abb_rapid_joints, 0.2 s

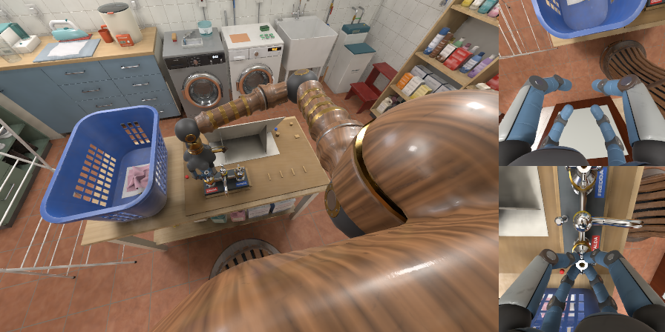R joints 32 80 -104 116 74 -82 -34, 541 -34 961, 0 0 -100, -52 86 0, 20, tips 0 -19 179, 19 0 179, 0 20 179, -19 0 179. L joints 102 100 -66 132 114 -100 144, 386 480 1306, 0 0 -100, 34 -94 0, 60, tips 0 40 178, 40 0 178, 0 -40 179, -40 0 178. Torso joints 427. Base. Head -28 58. Camera 96 -29 1657, 46 -25 -85, -47 -88 0
T_ROB_R: MoveAbsJ [32.0,79.8,-104.5,116.2,74.1,-81.9,-34.4], vmax, fine, tool0;
T_ROB_R: g_MoveTo 19.5;
T_ROB_R: Set_thumb [0.0,-19.5,178.7];
T_ROB_R: Set_index [19.3,-0.4,179.4];
T_ROB_R: Set_middle [0.1,19.7,179.2];
T_ROB_R: Set_ring [-19.3,0.0,179.5];
T_ROB_L: MoveAbsJ [101.9,100.3,-66.0,132.2,114.0,-100.0,144.5], vmax, fine, tool0;
T_ROB_L: g_MoveTo 59.9;
T_ROB_L: Set_thumb [0.0,39.9,178.5];
T_ROB_L: Set_index [39.7,0.0,178.4];
T_ROB_L: Set_middle [0.0,-39.5,178.6];
T_ROB_L: Set_ring [-39.7,0.0,178.4];
Set_torso [427.3];
Set_base [0.0,0.0,0.0];
Set_head [-28.0,58.2];

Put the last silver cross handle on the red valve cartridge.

T_ROB_R: MoveAbsJ [31.9,79.3,-104.9,115.9,73.6,-81.7,-34.3], vmax, fine, tool0;
T_ROB_R: g_MoveTo 4.4;
T_ROB_R: Set_thumb [0.0,-17.3,177.7];
T_ROB_R: Set_index [12.9,0.5,176.2];
T_ROB_R: Set_middle [0.1,14.4,176.8];
T_ROB_R: Set_ring [-13.3,0.8,177.2];
T_ROB_L: g_MoveTo 60.0;
T_ROB_L: Set_thumb [0.0,40.1,178.5];
T_ROB_L: Set_index [40.1,0.0,178.5];
T_ROB_L: Set_middle [0.0,-40.1,178.4];
T_ROB_L: Set_ring [-40.1,0.0,178.5];
Set_base [-0.1,-0.1,0.0];
